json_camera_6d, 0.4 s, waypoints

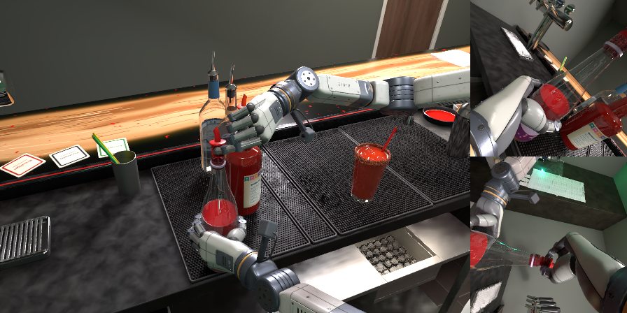R -27 -18 681, -91 41 6, 9 35 -93, 7, tips 16 31 124, 16 61 125, 7 45 63, -10 43 57, -22 41 51. L -31 138 789, 1 -35 94, 100 1 -1, 69, tips 15 -7 124, 21 -91 126, 4 -90 126, -13 -92 122, -28 -90 109. Camera 682, 0 -83 -56
{"right": {"position": [-0.027, -0.018, 0.681], "rotation": [0.404, 0.843, 0.355, 0.093, 0.349, -0.933], "gripper": 0.007, "thumb": [0.016, 0.031, 0.124], "index": [0.016, 0.061, 0.125], "middle": [0.007, 0.045, 0.063], "ring": [-0.010, 0.043, 0.057], "little": [-0.022, 0.041, 0.051]}, "left": {"position": [-0.031, 0.138, 0.789], "rotation": [0.006, -0.936, -0.352, 1.000, 0.010, -0.009], "gripper": 0.069, "thumb": [0.015, -0.007, 0.124], "index": [0.021, -0.091, 0.126], "middle": [0.004, -0.090, 0.126], "ring": [-0.013, -0.092, 0.122], "little": [-0.028, -0.090, 0.109]}}

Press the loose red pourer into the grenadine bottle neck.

{"right": {"position": [-0.028, -0.016, 0.683], "rotation": [0.404, 0.845, 0.352, 0.092, 0.345, -0.934], "gripper": 0.000, "thumb": [0.017, 0.038, 0.122], "index": [0.017, 0.053, 0.123], "middle": [0.007, 0.045, 0.063], "ring": [-0.010, 0.044, 0.056], "little": [-0.021, 0.041, 0.052]}, "left": {"position": [-0.031, 0.138, 0.789], "rotation": [-0.003, -0.935, -0.354, 1.000, 0.000, -0.008], "gripper": 0.053, "thumb": [0.013, -0.024, 0.123], "index": [0.021, -0.089, 0.126], "middle": [0.005, -0.080, 0.125], "ring": [-0.013, -0.088, 0.122], "little": [-0.027, -0.089, 0.109]}}
